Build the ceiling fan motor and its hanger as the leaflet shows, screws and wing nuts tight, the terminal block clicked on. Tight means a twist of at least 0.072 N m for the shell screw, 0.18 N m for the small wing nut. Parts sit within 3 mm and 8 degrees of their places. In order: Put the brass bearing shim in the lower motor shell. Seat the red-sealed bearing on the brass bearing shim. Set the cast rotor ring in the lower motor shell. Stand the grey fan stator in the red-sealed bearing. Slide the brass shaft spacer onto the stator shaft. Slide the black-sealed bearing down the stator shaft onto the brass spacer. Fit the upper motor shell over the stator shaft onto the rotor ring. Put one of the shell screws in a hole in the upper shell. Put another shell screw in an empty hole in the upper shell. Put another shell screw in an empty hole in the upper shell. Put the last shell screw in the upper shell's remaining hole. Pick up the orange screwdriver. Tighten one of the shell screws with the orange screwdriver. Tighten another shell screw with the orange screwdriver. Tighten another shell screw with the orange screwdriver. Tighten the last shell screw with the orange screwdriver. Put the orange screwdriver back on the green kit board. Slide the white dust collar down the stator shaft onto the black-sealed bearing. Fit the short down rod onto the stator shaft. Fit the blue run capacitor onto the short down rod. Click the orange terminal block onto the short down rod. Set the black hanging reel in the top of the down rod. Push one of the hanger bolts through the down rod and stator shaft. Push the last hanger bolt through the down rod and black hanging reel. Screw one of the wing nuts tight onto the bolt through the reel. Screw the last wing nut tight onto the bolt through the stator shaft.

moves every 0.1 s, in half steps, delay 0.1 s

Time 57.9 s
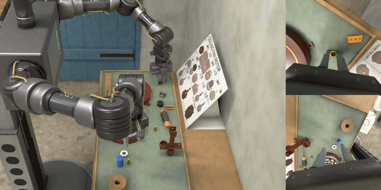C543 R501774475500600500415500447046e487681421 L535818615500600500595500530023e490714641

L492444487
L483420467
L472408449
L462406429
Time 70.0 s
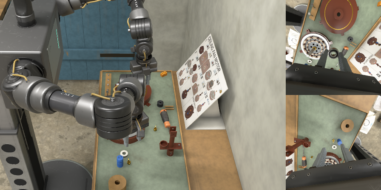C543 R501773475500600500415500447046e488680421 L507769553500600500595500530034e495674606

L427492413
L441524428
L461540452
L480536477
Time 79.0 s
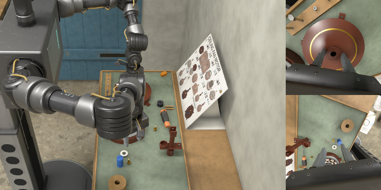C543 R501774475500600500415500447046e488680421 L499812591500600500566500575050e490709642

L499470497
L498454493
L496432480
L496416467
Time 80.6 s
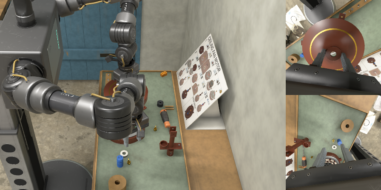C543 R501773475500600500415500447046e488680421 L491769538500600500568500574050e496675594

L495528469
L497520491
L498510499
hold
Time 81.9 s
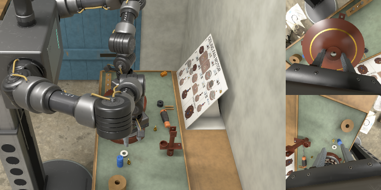C543 R501773475500600500415500447046e488680421 L491775534500600500568500574050e497681589

L499526502
L499528502
L499526502500502500500
L500520500
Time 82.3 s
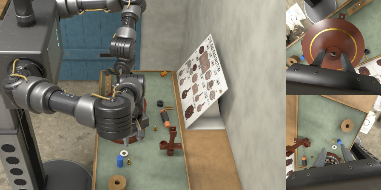C543 R501774475500600500415500447046e488680421 L491781534500600500568500573050e497686588

L498516499
L498514499
L498514499
L500520500
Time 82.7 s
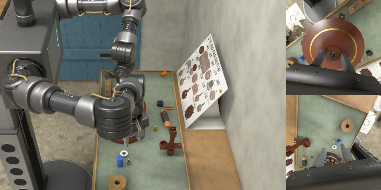C543 R501774475500600500415500447046e488680421 L491785534500600500568500573050e498689588

L500528500
L500536500
L499542502
L497540501
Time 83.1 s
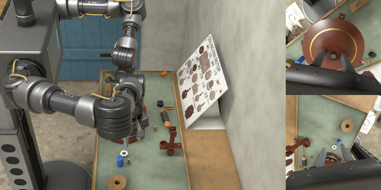C543 R501774475500600500415500447046e488680421 L491793534500600500568500573050e498695587

L500532500
L500522500
L500512500
L497508501
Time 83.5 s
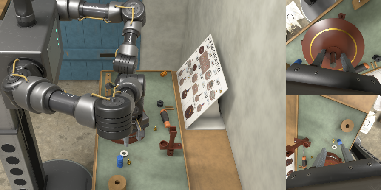C543 R501774475500600500415500447046e488680421 L491800534500600500568500573050e499700586

L497506501
L500506500
L500504500
L498502499
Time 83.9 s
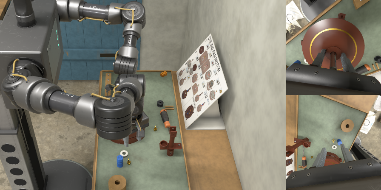C543 R501774475500600500415500447046e488680421 L491802534500600500568500573050e499702586

L498500499
L500500500
hold
hold
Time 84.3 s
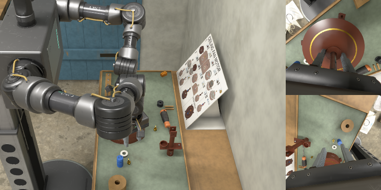C543 R501774475500600500415500447046e488680421 L491803534500600500568500573050e499702586

hold
L498500499500500500510
hold
hold
hold
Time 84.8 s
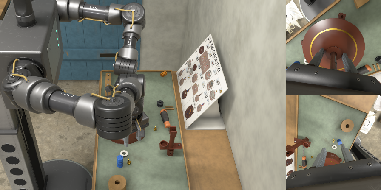C543 R501773475500600500415500447046e488680421 L491803534500600500568500573060e498702585

L499492502
L499480502
L500460500
L500438500
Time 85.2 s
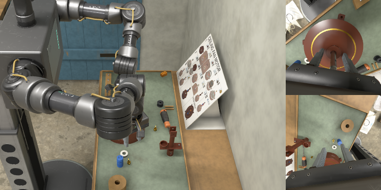C543 R501774475500600500415500447046e488680421 L491798534500600500568500573060e499699586

L504420506500498500500
L507412517500496500500
L508422540500490500500
L510436573502484501500
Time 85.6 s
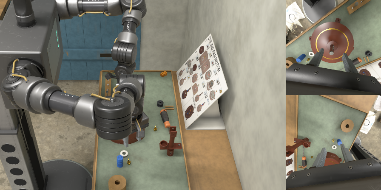C543 R501774475500600500415500447046e488680421 L492781538501600500566500575060e498686593

L502460599502478501500
L487486618500476500500e491482613
L471510623500476500500e488500616
L461526622502476501500e485518611
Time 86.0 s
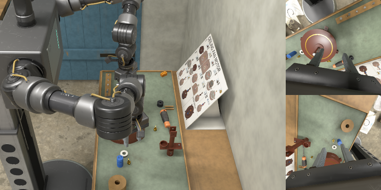C543 R501774475500600500415500447046e488680421 L490777561501600500552500585060e496682615

L453538613501476503500e481530603
L448550609501476503500e478540602
L443560599500476500500e475554591
L438570589500476500500e474566574
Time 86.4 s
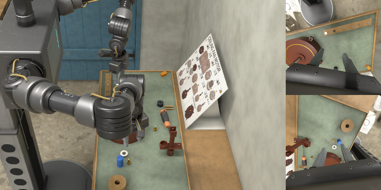C543 R501774475500600500415500447046e488680421 L480787584500600500536500593060e492691637

L440576569502478501500
L445580545502482501500
L458570524500486500500
L476550509500492500500
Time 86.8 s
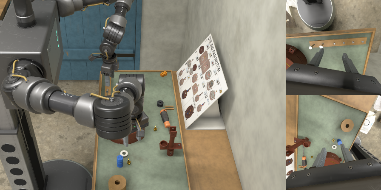C543 R501773475500600500415500447046e487680421 L468803595500600500523500597060e488707646

L491528501
hold
hold
hold
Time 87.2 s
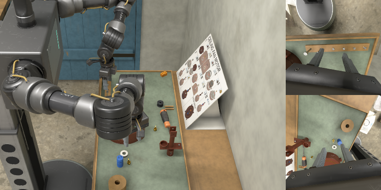C543 R501773475500600500415500447046e487680421 L467807595500600500522500598060e488711646

hold
L500502500500490500495
L500508500500480500500
L500518500500472500500
L499526502500466500500
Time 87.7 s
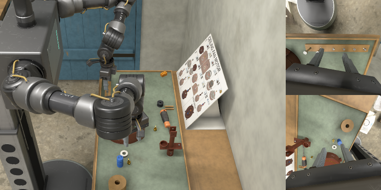C543 R501773475500600500415500447046e487680421 L467808595500600500512500599055e487713646

L501532503500472500495
L500534500500484500500
L500524500500494500495
L500514500
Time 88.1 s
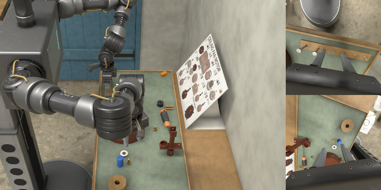C543 R501773475500600500415500447046e487680421 L467815595500600500495500600045e486718646

L500504500501500498495
hold
L500500500498500499495
hold
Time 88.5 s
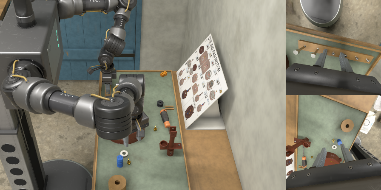C543 R501773475500600500415500447046e487680421 L467816595500600501495499600035e486719647

L500500500500500500495
hold
L498500499500500500495
hold
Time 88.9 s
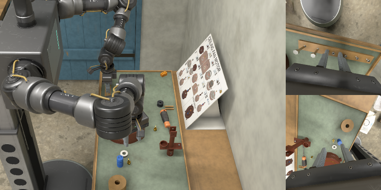C543 R501773475500600500415500447046e487680421 L467816595500600500495500600025e486719647

L500500500500500500497
hold
L500500500500500500497
hold
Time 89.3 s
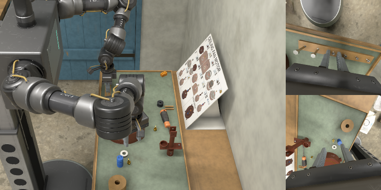C543 R501773475500600500415500447046e487680421 L467816595500600500495500600019e486719647

L500500500500500500497
hold
L500498500500500500497
hold
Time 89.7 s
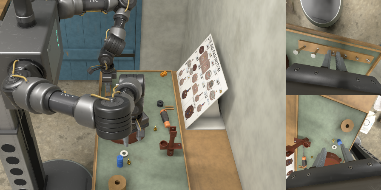C543 R501773475500600500415500447046e487680421 L467816595500600500495500600013e486719647

L500500500500500500497
hold
L500500500500500500497
hold
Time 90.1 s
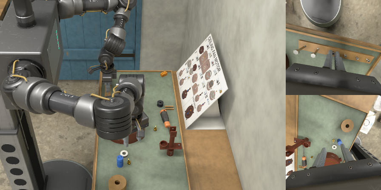C543 R501773475500600500415500447046e487680421 L467816595500600500495500600008e486719647

hold
L498496499
L500490500
L502480501500498500500
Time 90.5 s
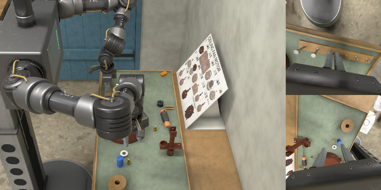C543 R501773475500600500415500447046e487680421 L467815595500600500495500600008e486718647

L504472499500494500500e507468498
L512466495500478500500
L520462490500462500500
L527460481500444500500
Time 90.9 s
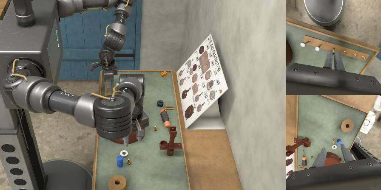C543 R501773475500600500415500447046e488680421 L470808594500600500480500598008e488711646

L530458472500432500500
L529462461500426500500
L525464454500424500500e526462452
L519468447500424500500e525464441
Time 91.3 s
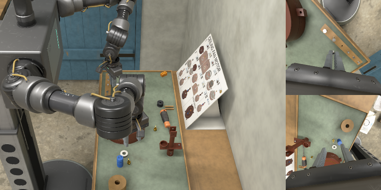C543 R501773475500600500415500447046e488680421 L476800587501600500433500575008e492703638

L516472444499424502500
L512476443499424502500
L508480442500424500500
L503484438500424500500
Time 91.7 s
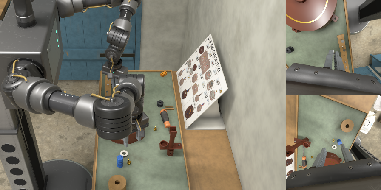C543 R501773475500600500415500447046e488680421 L478795575500600500404500528008e496698626

L500486435500424500500
L495490437500426500500e513490433
L490496440500426500500
L482508444500424500500
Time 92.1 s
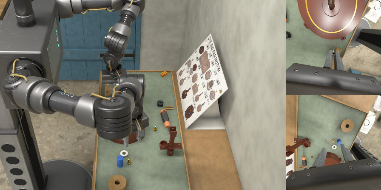C543 R501773475500600500415500447046e488680421 L478793561500600500404500473008e499697611

L474518452500426500500
L472526462498436499500
L474530475498450499500
L483528488500468500500
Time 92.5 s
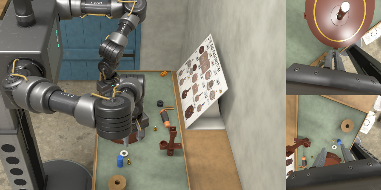C543 R501774475500600500415500447046e488680421 L472798553500600500426500432008e500704600

L492520498500484500500
hold
hold
hold
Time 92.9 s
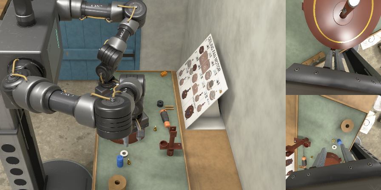C543 R501773475500600500415500447046e488680421 L471800552500600500432500427008e500706599

L498500499500500500500
hold
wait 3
L499502502
L499506502
